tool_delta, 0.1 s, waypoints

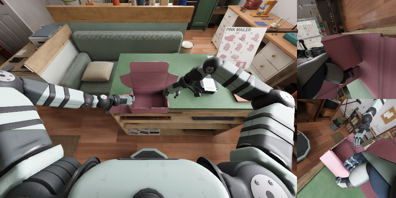R 138 505 338, 2 100 1, -100 2 -2, 35, tips 13 14 104, 18 63 105, 4 62 104, -10 64 102. L -121 558 360, 11 66 74, -98 -7 21, 0, tips 12 -31 104, 19 -41 104, 3 -41 105, -10 -42 101. Base. Head 0 57. Camera 1442, 0 84 54, 100 0 0

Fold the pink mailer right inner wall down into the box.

R501497512503501500505t500499500i500502500m500507503r500500500 L501501502501501500501t504475488i498510495m502511494r500501500 B500500500 E500496
